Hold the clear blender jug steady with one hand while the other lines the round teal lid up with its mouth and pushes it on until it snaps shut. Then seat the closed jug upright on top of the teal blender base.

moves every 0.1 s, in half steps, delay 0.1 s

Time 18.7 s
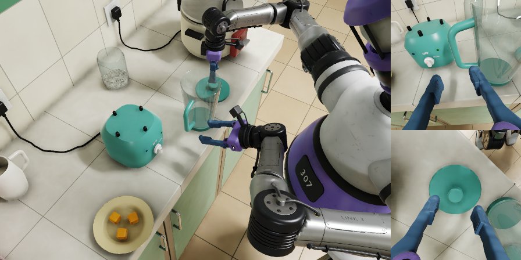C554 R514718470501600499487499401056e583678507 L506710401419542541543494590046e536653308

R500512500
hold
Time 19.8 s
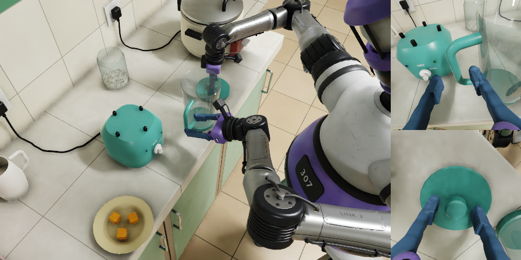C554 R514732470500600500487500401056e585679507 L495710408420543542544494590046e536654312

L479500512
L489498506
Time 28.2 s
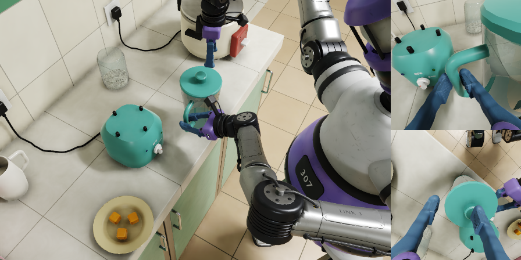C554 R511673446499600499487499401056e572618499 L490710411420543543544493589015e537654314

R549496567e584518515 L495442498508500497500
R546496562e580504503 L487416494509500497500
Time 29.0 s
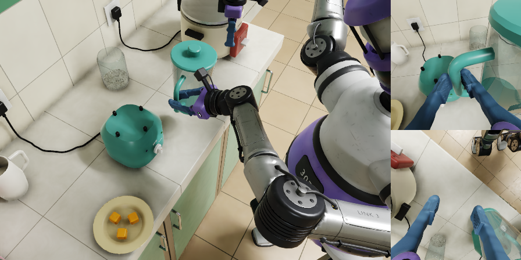C554 R526672466500600500487500401056e597624502 L482678407421543544544490589015e539636306

L433458467e503486480
L422482460e498504482
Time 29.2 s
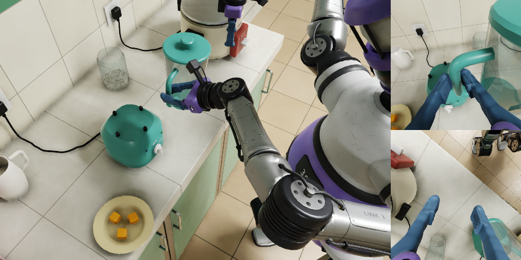C554 R526672466500600500487500401056e597624502 L477670405421543544544490589015e540632304

L414496456e497512484
L417502457
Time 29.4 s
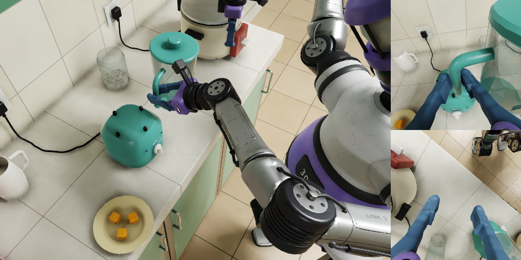C554 R526672466500600500487500401056e597624502 L468668400421543544544490589015e540632302

L418502459
L418502459
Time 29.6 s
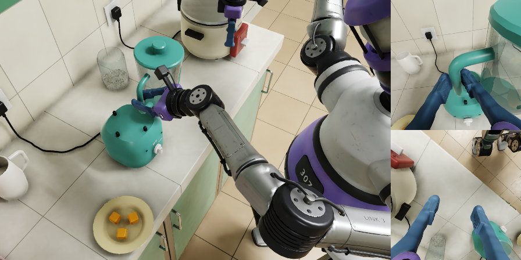C554 R526673465500600500487500401056e597624502 L459668396421543544545490589015e539634301

L422502460
L432504465e495518515
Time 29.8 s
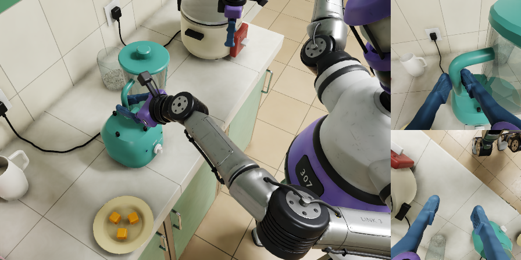C554 R526672465500600500487500401056e597624502 L449669391421543544544490589015e539636301

L446506473
L461508480
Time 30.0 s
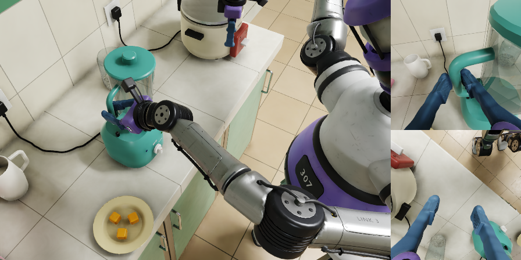C554 R526673465500600500487500401056e597624502 L441670387421543545545489589015e538638303

L481506490
hold
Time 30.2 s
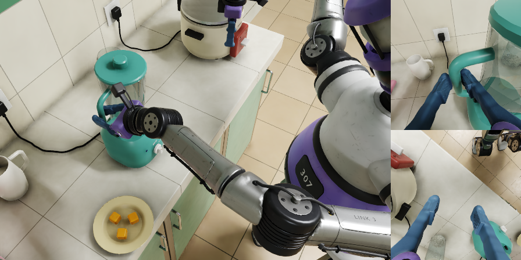C554 R526673465500600500487500401056e597624502 L436671385421543544544490589015e537641305

hold
L503498501504500499500
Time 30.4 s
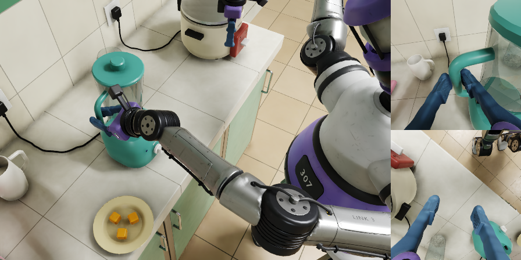C554 R526673465500600500487500401056e597624502 L436671384421542544544490589015e537641305

L500498500
L500500500505500496500
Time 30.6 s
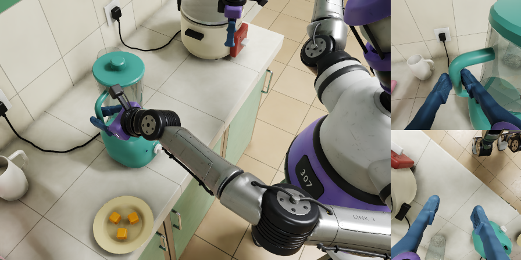C554 R526673465500600500487500401056e597624502 L436671384421542544544489589015e537641305

L502502499506500494500
L502504499506500494500
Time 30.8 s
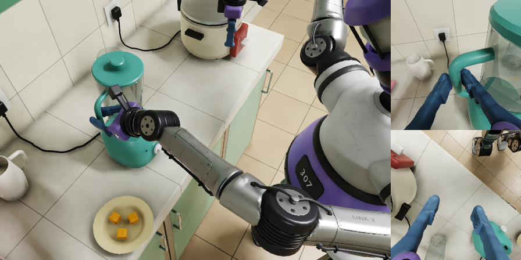C554 R526673465500600500487500401056e597624502 L436671384422543545544488589015e537642305

L502506499508500493500
L502506499508500493500
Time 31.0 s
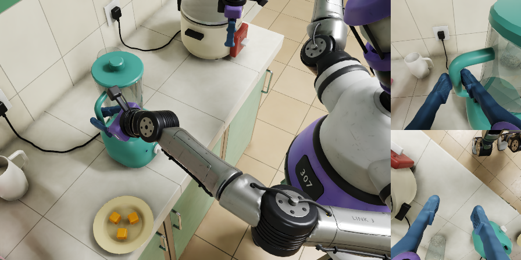C554 R526673465500600500487500401056e597624502 L436672384423544546544486589015e537642304

L502504499504500494500
L500504500
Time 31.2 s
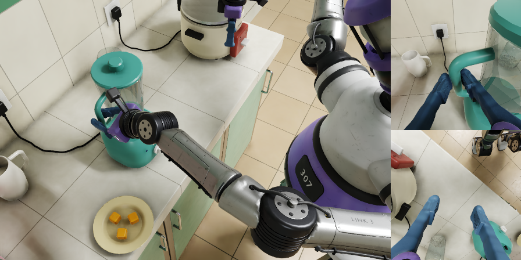C554 R526673465500600500487500401056e597624502 L436673384424545547544482588015e537643304

L501506502
L502510499
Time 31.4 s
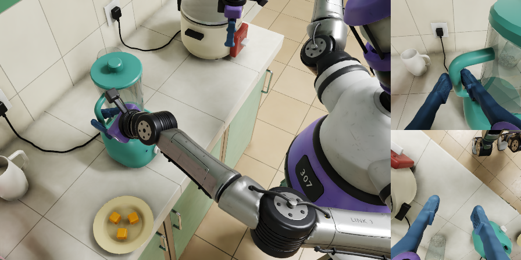C554 R526673465500600500487500401056e597624502 L436674384424546547543482588015e537644304

L502512499
L502514499
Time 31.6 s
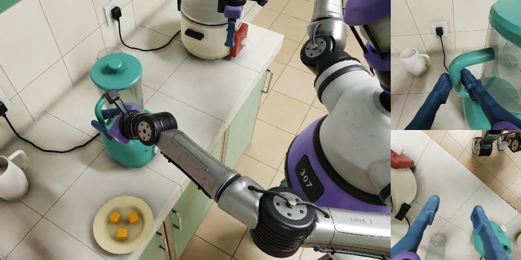C554 R526673465500600500487500401056e597624502 L436675384424546547543482588015e537644304

L500512500
L500510500
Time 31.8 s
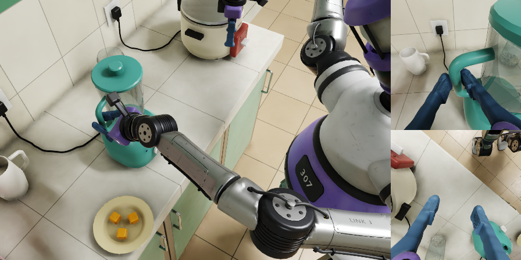C554 R526673465500600500487500401056e597624502 L436677384424546547543482588015e537645304

L502510499
hold
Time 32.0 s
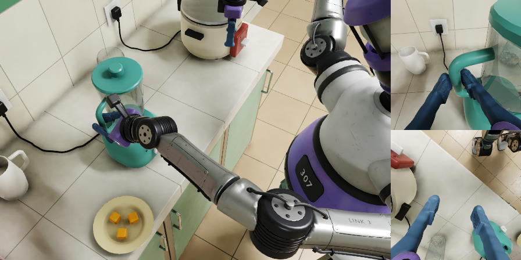C554 R526673465500600500487500401056e597624502 L436678384424546547543482588015e537646304

hold
hold
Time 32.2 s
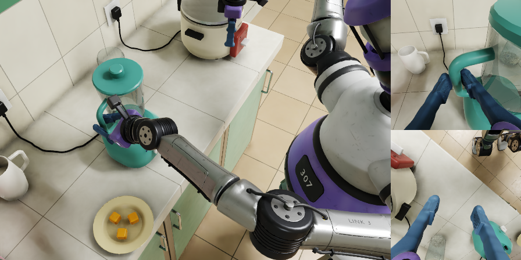C554 R526672465500600500487500401056e597624502 L436679384424545547543482588015e537646304

L501502502500500500529
hold
hold
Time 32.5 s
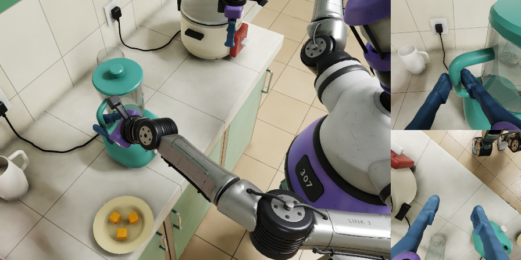C554 R526672465500600500487500401056e597624502 L436679384424545547543482588015e537646304

hold
hold
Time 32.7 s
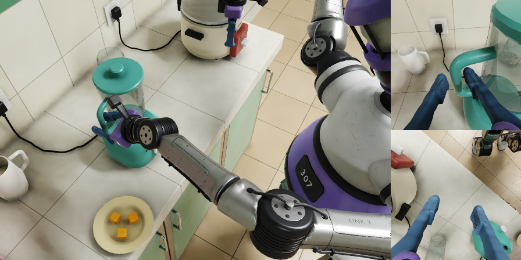C554 R526673465500600500487500401056e597624502 L436679385424545547543482588040e537646304

hold
L508500493
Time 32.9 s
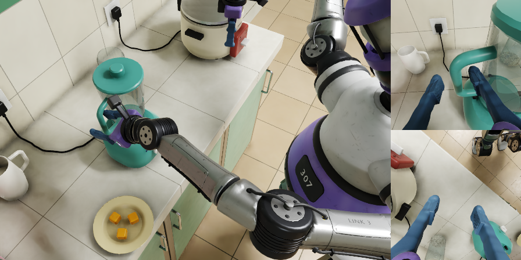C554 R526672465500600500487500401056e597624502 L436679384424545547543482588044e537646304

L524500483
L542498470
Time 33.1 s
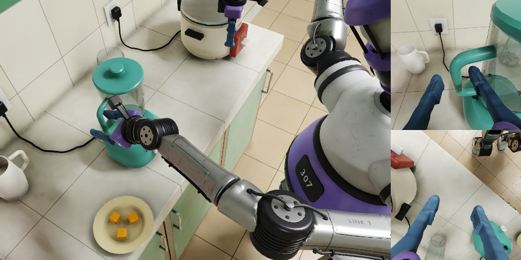C554 R526673466500600500487500401056e597624502 L437679384424545547543482588044e537646303

L555498457e510468426
L555496446e515474418
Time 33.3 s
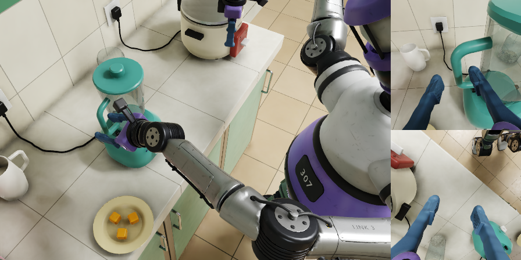C554 R526673465500600500487500401056e597624502 L441679381424545547543482588044e537643297

L547492436e519482417
R500500500 L538490433e524480424
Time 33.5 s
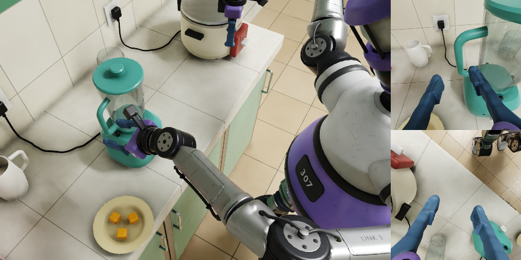C554 R526672466500600500487500401056e597624502 L448678375424545547543482588044e539640287

L532486435e525482432
L527488444
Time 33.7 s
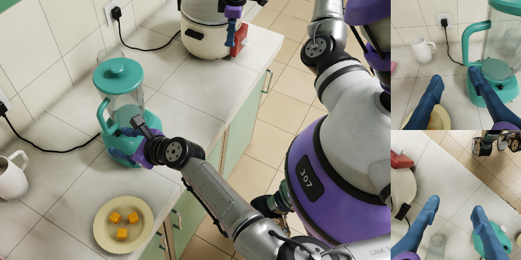C554 R526672465500600500487500401056e597624502 L452677367424545547543482588044e541638279

L518492455
L511496471
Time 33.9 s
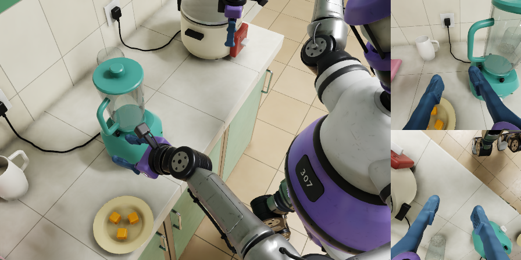C554 R526672465500600500487500401056e597624502 L455676361424545547543482588044e544637272

hold
hold
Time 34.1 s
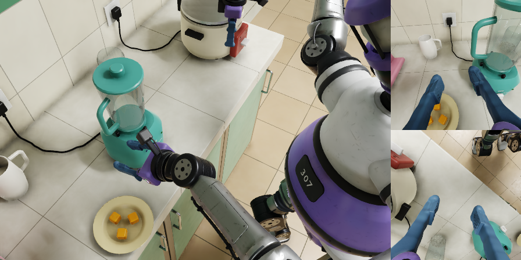C554 R526672465500600500487500401056e597624502 L456675357424545547543482588044e546637268

hold
hold
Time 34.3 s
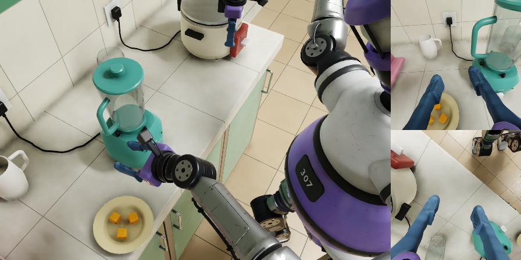C554 R526673465500600500487500401056e597624502 L456675357424545547543482588044e546637268

hold
hold
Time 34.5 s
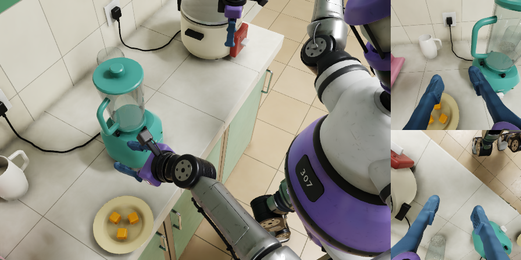C554 R526673465500600500487500401056e597624502 L456675357424545547543482588044e546637268

hold
hold
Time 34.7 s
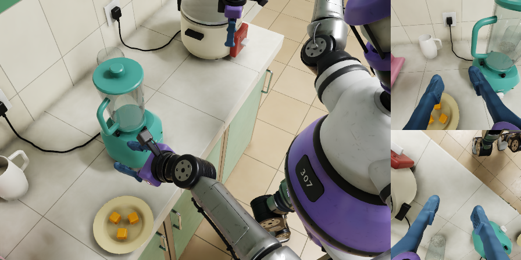C554 R526672465500600500487500401056e597624502 L456675357424545547543482588044e546637268

hold
hold
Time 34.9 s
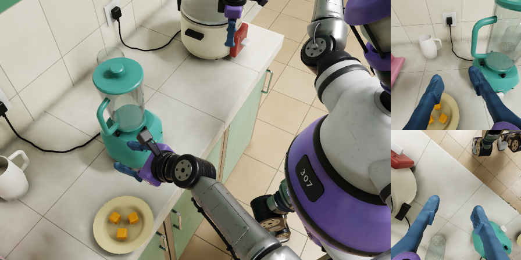C554 R526673465500600500487500401056e597624502 L456675357424545547543482588044e546637268

done
